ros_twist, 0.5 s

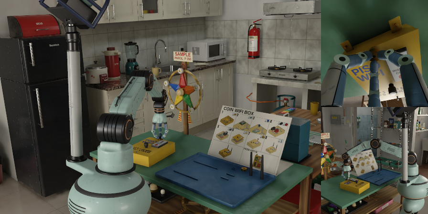R 566 332 88, -2 1 -100, -72 -69 1, 13, tips 0 -14 145, 13 7 145, -14 7 146. Base. Camera -834 -1096 804, 68 69 -26, 70 -71 -5

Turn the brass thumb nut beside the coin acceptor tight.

twist: {linear: {x: 0.000, y: 0.000, z: 0.000}, angular: {x: 0.00, y: 0.00, z: 0.00}}
gripper: {position: 0.035}
thumb: {thumb_x: 0.000, thumb_y: -0.029, thumb_z: 0.007}
index: {index_x: 0.031, index_y: 0.018, index_z: 0.010}
middle: {middle_x: -0.033, middle_y: 0.019, middle_z: 0.012}
cmd_vel: {linear: {x: 0.000, y: 0.000}, angular: {z: 0.000}}
